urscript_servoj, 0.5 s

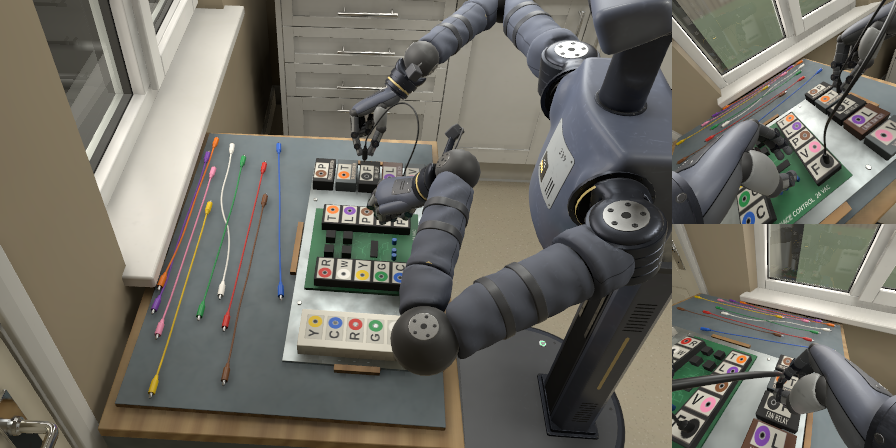R joints 82 78 -88 133 63 -45 76, 457 -191 113, 0 51 -86, 100 -1 0, 0, tips 15 38 124, 16 59 127, 6 45 63, -11 43 56, -22 42 51. L joints 76 31 -79 137 47 -89 95, 392 -5 108, -5 -25 -97, -98 19 0, 22, tips 15 -28 125, 24 -66 125, 6 -66 125, -10 -40 66, -21 -40 59. Torso joints 632. Base. Camera 445 889 977, 5 -70 -71, -100 -8 1
servoj([1.4340, 1.3594, -1.5289, 2.3186, 1.0996, -0.7871, 1.3189]) # right
rq_move(255) # right
set_thumb([0.015, 0.038, 0.124]) # right
set_index([0.016, 0.059, 0.127]) # right
set_middle([0.006, 0.045, 0.063]) # right
set_ring([-0.011, 0.043, 0.056]) # right
set_little([-0.022, 0.042, 0.051]) # right
servoj([1.3338, 0.5412, -1.3864, 2.3860, 0.8140, -1.5514, 1.6586]) # left
rq_move(195) # left
set_thumb([0.015, -0.028, 0.125]) # left
set_index([0.024, -0.066, 0.125]) # left
set_middle([0.006, -0.066, 0.125]) # left
set_ring([-0.010, -0.040, 0.066]) # left
set_little([-0.021, -0.040, 0.059]) # left
set_torso([0.632])
set_base([0.000, 0.000, 0.0000])

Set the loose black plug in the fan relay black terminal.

servoj([1.3799, 1.3490, -1.5484, 2.3328, 0.9980, -0.7556, 1.3851]) # right
set_thumb([0.016, 0.049, 0.121]) # right
set_index([0.018, 0.046, 0.122]) # right
set_ring([-0.011, 0.042, 0.056]) # right
servoj([1.3338, 0.5408, -1.3869, 2.3865, 0.8129, -1.5518, 1.6592]) # left
rq_move(194) # left
set_thumb([0.015, -0.028, 0.124]) # left
set_index([0.024, -0.065, 0.125]) # left
set_base([0.000, 0.000, 0.0002])
